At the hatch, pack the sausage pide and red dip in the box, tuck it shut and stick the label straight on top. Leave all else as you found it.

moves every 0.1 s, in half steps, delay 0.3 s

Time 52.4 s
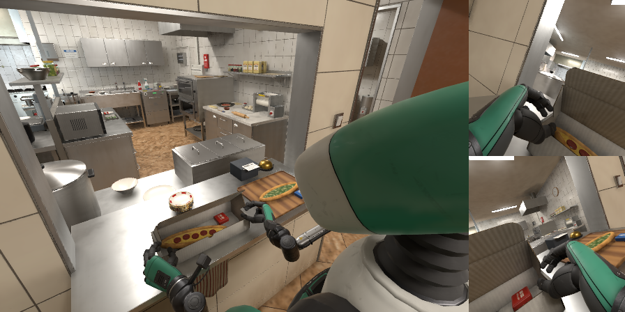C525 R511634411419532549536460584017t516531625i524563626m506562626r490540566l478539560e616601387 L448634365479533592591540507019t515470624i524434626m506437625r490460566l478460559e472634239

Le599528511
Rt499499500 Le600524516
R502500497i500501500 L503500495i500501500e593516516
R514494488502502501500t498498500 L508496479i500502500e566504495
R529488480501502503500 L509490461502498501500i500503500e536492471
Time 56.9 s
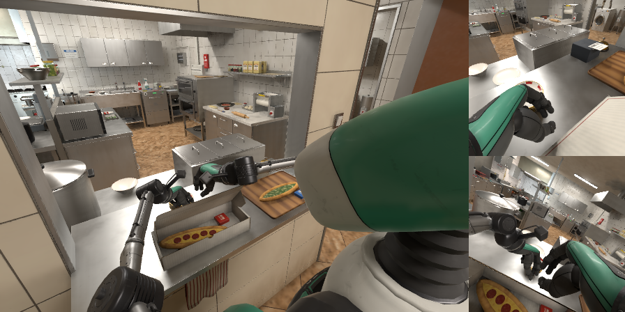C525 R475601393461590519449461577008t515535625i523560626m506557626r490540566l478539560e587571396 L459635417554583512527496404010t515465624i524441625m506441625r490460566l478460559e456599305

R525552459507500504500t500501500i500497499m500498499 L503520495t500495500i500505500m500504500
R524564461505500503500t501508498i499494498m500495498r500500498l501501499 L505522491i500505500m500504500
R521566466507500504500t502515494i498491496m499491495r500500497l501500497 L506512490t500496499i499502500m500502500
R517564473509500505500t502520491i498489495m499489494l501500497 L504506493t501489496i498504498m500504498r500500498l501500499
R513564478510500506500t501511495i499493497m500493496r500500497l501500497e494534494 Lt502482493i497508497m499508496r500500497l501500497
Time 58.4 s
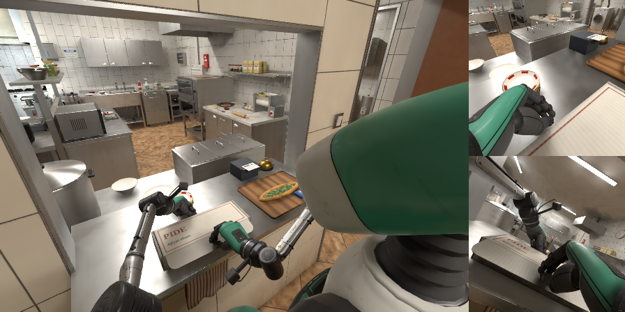C525 R485637376444569546461429559000t515543623i524552626m506551625r490541560l478540554e582595392 L461643414553584512526497404000t515456624i524448625m506448625r490459560l479459554e455603302

R500494504495500497500r500501497l500501498 Lt500497499m500502499
R504480498488500493500l500501498
R506466494485502491500i497489495r500501498
R508456491482502487500e513472513
R508444491477500484500t501508497i498493497m501498499r500501498l500501498e517458518
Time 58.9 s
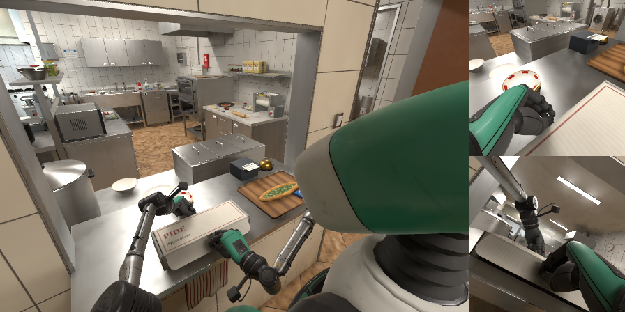C525 R484640377440561552466422552000t515547622i524552626m504546623r490542557l478541552e581597391 L460643414554584512526497404000t515456624i524448625m506448625r490458560l478459555e455603302

R506438490473500483500t500499500i500498499m501502501r500501498e517458515
R506444483469500481500t499498500m501503501r500500501l501499500e512462512
R508458472470500480500t499498500i500498500r500499503l501498503
R510472464470500480500m500501501r500498504l501498504
R509486461472500481500m500501501r500499503
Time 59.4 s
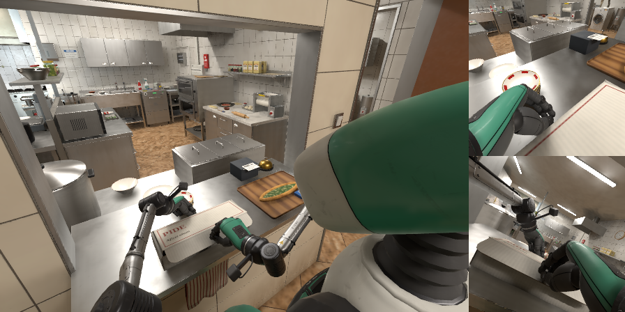C525 R486628374449577539457438566000t516545623i524552626m505548624r490544555l478543550e585588394 L460643414554584512526496404000t515456624i524448625m506448625r490458560l478459555e455603302

R506506471480500486500i499498499r500499502l501500502
R503520483490500494500
R501518494497500498500r500500501l500500501
hold
hold
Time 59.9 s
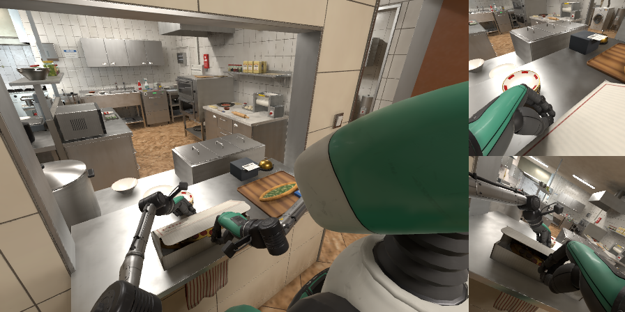C525 R489625365462590520450462577000t516544623i524552626m505548624r490541559l479541554e584587394 L460643414554584512526497404000t515456624i524448625m506448625r490458560l478459555e455603302

hold
R496494511500498500500
R490490524t499499499
R487488529500498500500m500502501e511484504
R486492527500498500500e507484504
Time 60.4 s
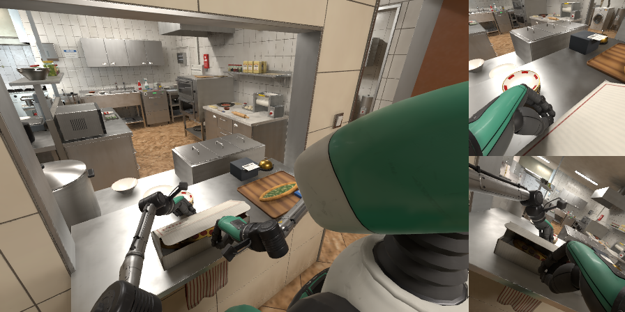C525 R488626366462591519449463577000t516544623i524552626m505548624r490542560l478541554e584587394 L460643414554584512526497404000t515456624i524448625m506448625r490458560l478459555e455603302

R487500522498498499500
R489510519497500498500
R489516519495500497500
R488522521496500495500
R487522522496500495500i500498499 Lt500498499
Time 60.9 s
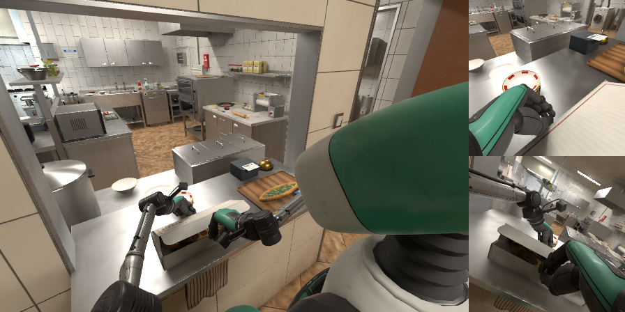C525 R485626371463591517447464577000t516543622i524552626m505546624r490542560l478541555e586585395 L460643414554584512526497404000t515455624i524448625m506447625r490458560l478459555e455603302

R487520522495500497500
R487516522m499505502
R488514521497500498500
R492510514i499498500 Lt501499499
hold
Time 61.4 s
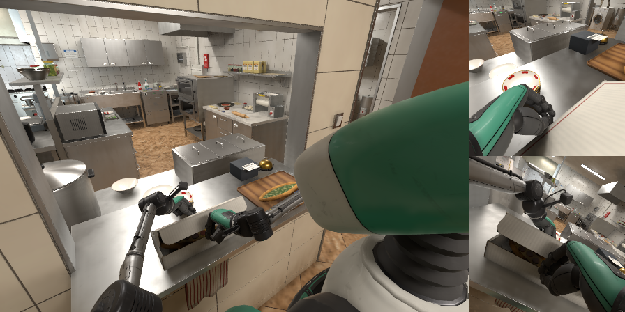C525 R482631376465593514446468578000t516542622i525551625m505546624r490542560l478541555e586586395 L460643414554584512526496404000t515455624i524447625m506447625r490458560l478459555e455603302

hold
Ri499498499
R499500502498500499500
R496498502490500494500
R495498504481500489500
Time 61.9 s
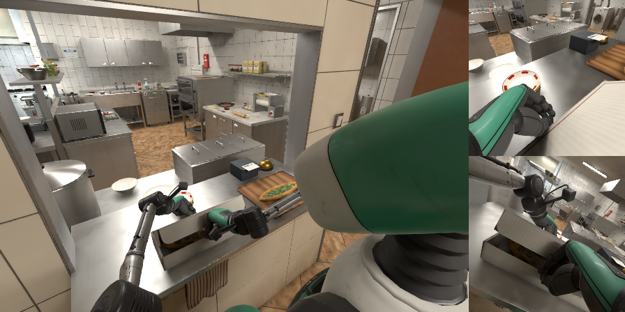C525 R481632378466593513446469578000t516542622i524551626m504547624r490542560l478541555e586586395 L460643415554584512526496404000t515456623i524448625m506448625r490458560l478459555e455603302

R495502504477500484500m500503501e492484502
R497508501477500484500
R499514497479500485500
R501518494480500486500
R501522494483500490500
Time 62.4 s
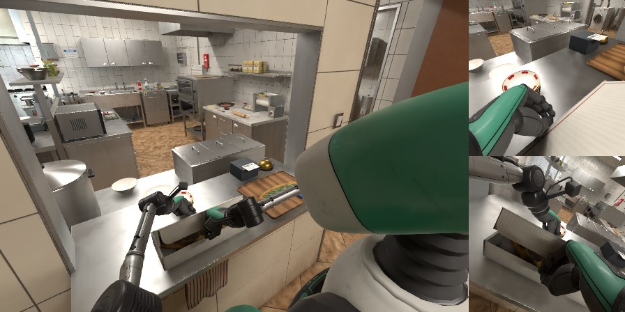C525 R481633378475597499444486582000t516542622i524551625m504547624r490542560l478541555e585584395 L460643414554584512526496404000t515456623i524448625m506448625r490458560l478459555e455603302

R503522495488500493500
R503522495491500495500t500501500
R503520495494500494500
R503520495494500494500
R503518495493500496500
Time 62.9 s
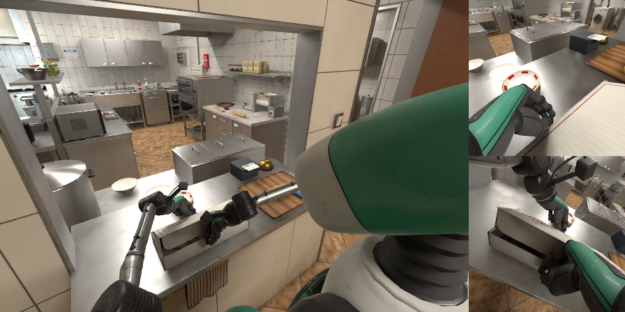C525 R482637376483598488444501583000t516542622i524551625m504547624r490542560l478541555e584586394 L460643414554584512526496404000t515456623i524448625m506448625r490458560l478459555e455603302

hold
R500504500498498499500
hold
hold
R506498490 L497498501
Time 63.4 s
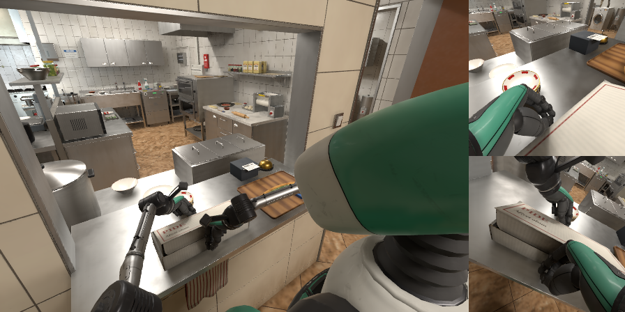C525 R482641375485598484444505583000t516543622i524551625m504547624r490542560l478541555e584587394 L460643414554584512526496404000t515456623i524448625m506448625r490458560l478459555e455603302

R514494480 L493494503500498500500
R521490480m501502501e511494502 L492492505
R527484486e514484504 L491492506502496501500t500497499
R535470500m501500500e531480507 L494488506
R543458514 L493482503t500496500
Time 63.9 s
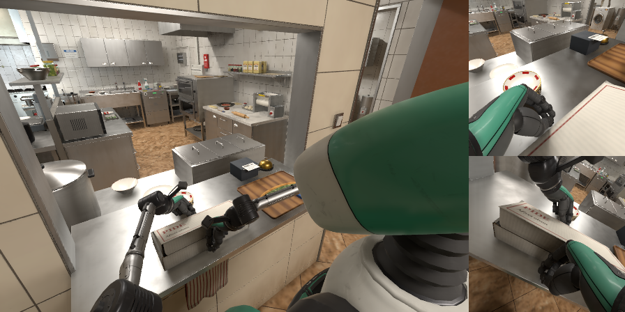C525 R485640372485598484443505582000t516543622i524551625m505550625r490542560l478541555e585587394 L459643415554584512527496404000t515457623i524448625m506448625r490458560l478459555e455602303

R548450522m500499500 L491462499
R548448525 L487444494
R547450526 L486430485505506503500
R546452532503500499500 L490428473512514507500
R544458547506500501500 L496438460521528512500
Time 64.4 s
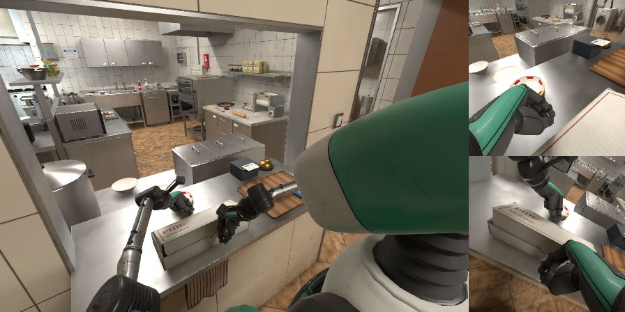C525 R496629375485598484444505582000t516543622i524551625m505549625r490542560l478541555e597581396 L457635416553584513528497404000t515456624i524448625m506448625r490458560l478459555e454600303

R543466564511500504500 L503454448527538517500
R542474586517502506500e574482486 L507468441534542518500
R539480601521502508500e570486481 L513476440535544519500
R539486610523502509500e565492478 L522492436535544516500
R538490612524502507500e557494479 L529508436532542512500
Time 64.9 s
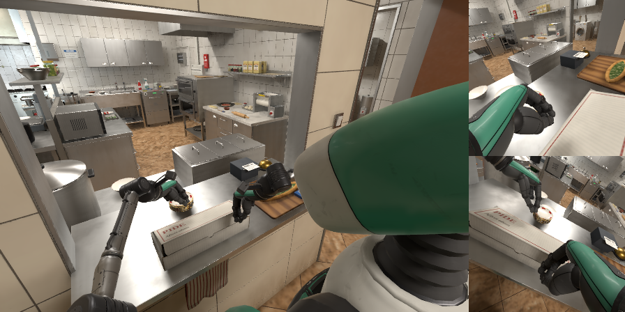C525 R507619390482598492444497583000t516542622i524551625m505549625r490542560l478541555e614576394 L456621405546587518503519402000t515456624i524448625m506448625r490458560l478459555e447601292

R536492611524500507500 L532528442528534508500
R533490611524500510500m500499499 L532536454521524503500
R532494613524502510500 L524546468511514502500
R531498615523502509500 L514546480
R529500614523502509500 L508542491501502498500
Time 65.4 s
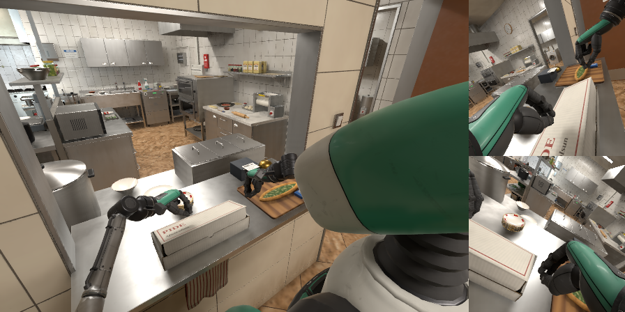C525 R516616420475596512445476580000t516542622i524551625m505549625r490542560l478541555e628575388 L463624391544586528471543414000t515456624i524448625m506448625r490458560l478459555e446611277

R529502614523502509500t500502500 L506540494t501495498i499504499m500504498r500500501e503510490
R530502609523502509500 L504532498t500498499i499503499m500502499r499500500
R528506604521502508500 L502528497t501495498i499504499m500504499
R528506601521500508500 Lt500499499i499503499m499502499l501500499
R529508599521500508500 Lt501495498i499504499m499503498l501500500
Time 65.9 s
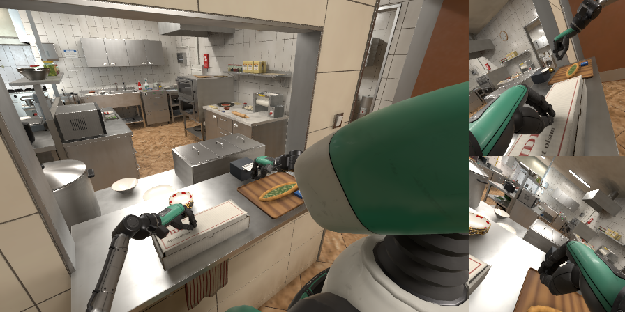C525 R525616453468589533449455573000t516543623i524551625m505549624r490542560l478541555e632577386 L465634388545585528469544416000t515455624i524447625m507447625r490458560l478459555e448615273

R529506599520502510500e484512507 L500504500t502487494i498507497m499507496l501500499
R527508598518502509500e474514512 Lt502480491i497510495m499510494r500499498l500500498
R522506591516502508500 Lr500499497
R520508580515502507500 Lt503482492m500510495l500499498
R515504560513500506500 Li498510496r500499498l500499498
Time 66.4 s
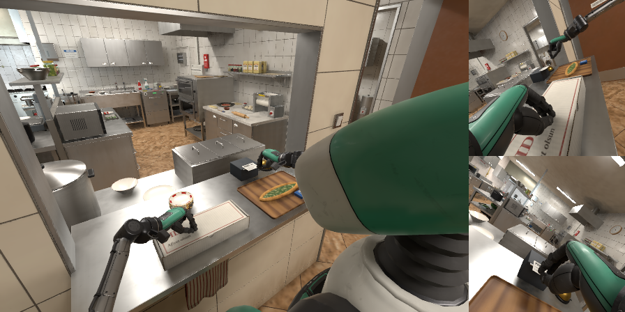C525 R532617476463581546453441565000t516543623i524551625m505549624r490542560l478541555e628580388 L465635387545585528469544416000t515454623i523448625m506448625r490458560l479459554e448615273

R510504541510500503500 Lr500499498
R505502522
R502500508
Lt501487494i497509496m498508496r500499499l500499499
Lt501496498i499504499m498503499r500499498l500499498
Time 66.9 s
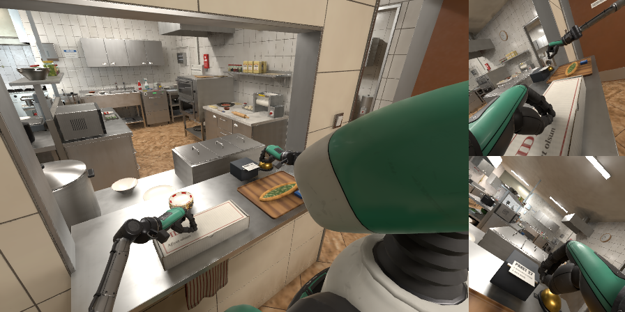C525 R536619491461575553455434560000t516543623i524551625m505549624r490542560l478541555e623585390 L465635387545585528469545416000t516453623i524448625m507448624r490457556l478458551e448615273

Lt500501500i500501500m499501500r500500499l500500499
Lt501501500r500501502l501501502
Lr500502504l501502503
R497502501 Lm500501500l501501503
Lr500501503l501501502
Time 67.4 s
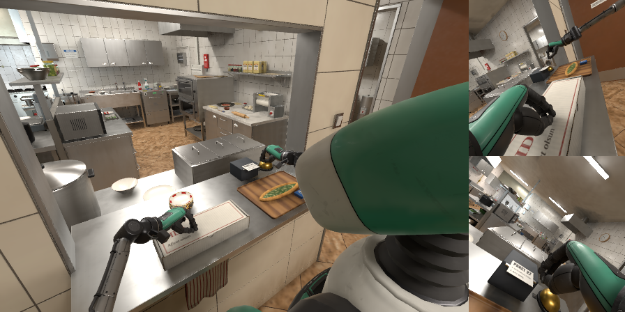C525 R536618491461575554455434560000t516543623i524551625m505549624r490542560l478541555e622585390 L465635387545585528469545416000t515455623i525448626m506448625r490457555l478458550e448615273

Ll501500502
hold
Ll500500501
R495506501503500502500t501500500i499499499m500501500r500500501l501499501 L500494500t500500499i499500499m500499500r500500501
R488516504509500508500t500494501i501506501m501507501r500500502l500500502 L500480500t500506500i500496500m500495500r500500502l501501502
R486528508514498511500t500487501i501508500m501513501r500500503l500500503 L493464500t500512501i501490501m500491501l501502503
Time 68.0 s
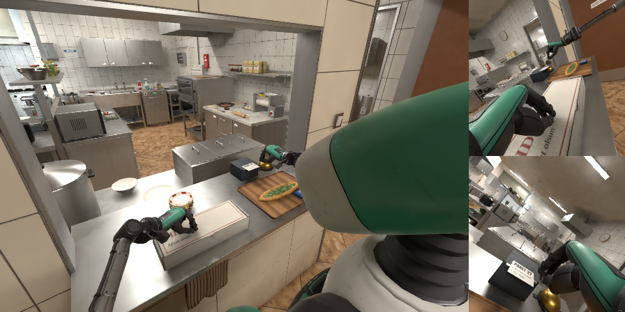C525 R535619491461575554455434560000t516543623i524551625m505549624r490542560l478541555e622585390 L465635387545585528469545416000t516455623i525448626m506448625r490458560l479459554e448615273

R489532510516500512500t500486501i502512500m501513500r500500503l500500503 L484458500t500514501i500490501m500490501r500500502
R494532510514500511500i499510499m500510500 L473462502r500500502l500501502
R494528510511502509500r500500502 L463468503r500500502l500500502
R494522510508502507500t499499500i499503500l500500501 L460472504t500501501i499500500m501500500r500500502
R492518509507502504500r500499501 L465478504
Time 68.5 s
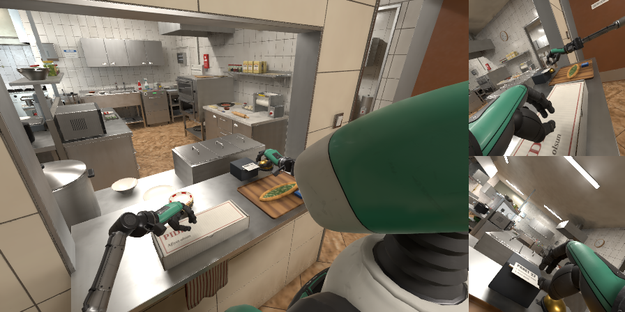C525 R532625493455565561461424552018t516530624i525563625m506563625r490542564l478540558e615604385 L462628387545585528469544416016t515468624i524438626m506437626r490459563l479462557e446613274

R493514512507500504500r500499501l500499501 L475486503i500500499r500501501
R493512512505500503500 Li500500499r500501501
R490508513503500502500 L498498499l500500501
R489506514503500502500l501500500
R491506511 Lr500500501
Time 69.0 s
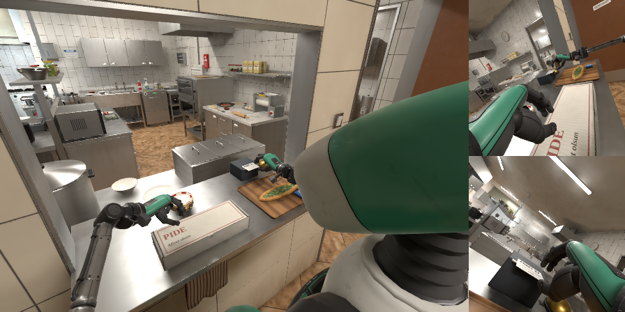C525 R531630496453560564464420548022t515528624i524566625m506565625r490541566l478539559e605614382 L455623388545585528469544416017t515470625i524437625m507437626r490459565l479461559e445609277

R494502506
hold
hold
hold
hold
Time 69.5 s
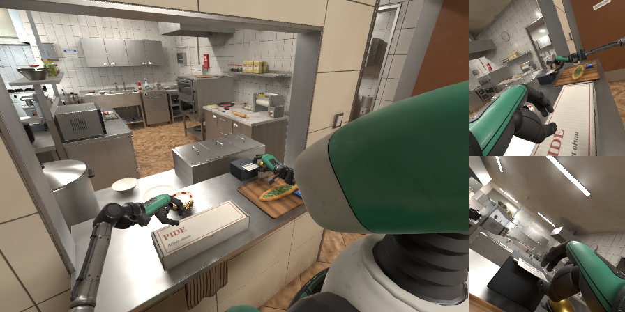C525 R529631499452559565465419547022t515528624i524566625m506565625r490540566l479539559e599614383 L455623388545585528469544416017t515470625i524437625m507437626r490460566l479461560e445609277

hold
R503498499
hold
hold
hold
Rt500504500i500495500m500495500
